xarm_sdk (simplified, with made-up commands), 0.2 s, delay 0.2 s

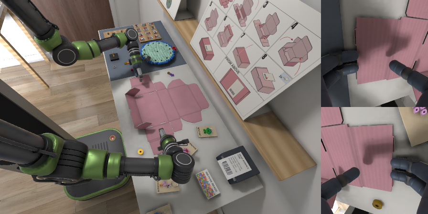R 457 -210 11, 0 34 -94, 1 -94 -34, 48, tips 0 -32 129, 12 33 130, -12 33 130. L 454 221 11, 0 -33 -94, 0 -94 33, 48, tips 0 32 130, 12 -33 131, -12 -33 130. Base. Camera 346 -415 723, 20 49 -85, 95 -32 3
right.set_servo_cartesian([457.1, -210.4, 10.7, -160.4, -0.1, 0.3])
right.set_gripper_position(325)
right.move_thumb(0.0, -32.4, 129.1)
right.move_index(11.5, 32.9, 130.4)
right.move_middle(-11.5, 32.9, 130.3)
left.set_servo_cartesian([454.1, 220.6, 11.3, 160.5, -0.1, 0.3])
left.set_gripper_position(325)
left.move_thumb(0.0, 32.4, 129.6)
left.move_index(11.5, -32.9, 130.7)
left.move_middle(-11.5, -32.9, 130.5)
base.move(0.0, 0.0, 0.0)

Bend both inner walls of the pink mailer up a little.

right.set_servo_cartesian([457.3, -204.3, 28.7, -156.3, 0.0, 0.3])
right.set_gripper_position(241)
right.move_thumb(0.0, -32.6, 129.1)
right.move_index(11.5, 31.4, 130.8)
right.move_middle(-11.5, 30.7, 130.3)
left.set_servo_cartesian([453.5, 214.0, 29.0, 156.6, -0.1, 0.3])
left.set_gripper_position(242)
left.move_thumb(0.0, 32.4, 130.0)
left.move_index(11.5, -31.3, 131.1)
left.move_middle(-11.5, -30.8, 130.7)
